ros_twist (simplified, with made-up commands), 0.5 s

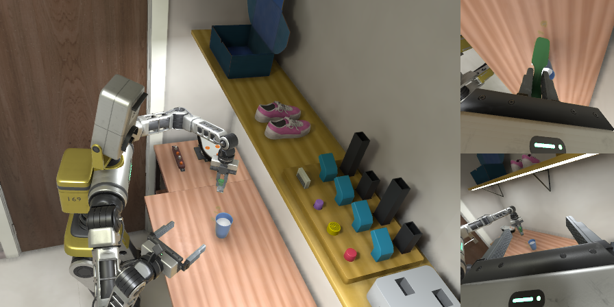R 300 -360 1300, 68 73 -7, 73 -68 2, 110. L 474 159 985, -4 -19 -98, 97 -26 1, 17. Base. Camera 226 -1117 2315, 15 73 -66, 99 -8 14

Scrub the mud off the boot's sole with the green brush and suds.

right_twist: {linear: {x: 0.000, y: 0.000, z: 0.000}, angular: {x: 0.00, y: 0.00, z: 0.00}}
right_gripper: {position: 0.110}
left_twist: {linear: {x: -0.041, y: 0.232, z: 0.000}, angular: {x: 0.68, y: -0.21, z: -0.05}}
left_gripper: {position: 0.000}
cmd_vel: {linear: {x: 0.000, y: 0.000}, angular: {z: 0.000}}
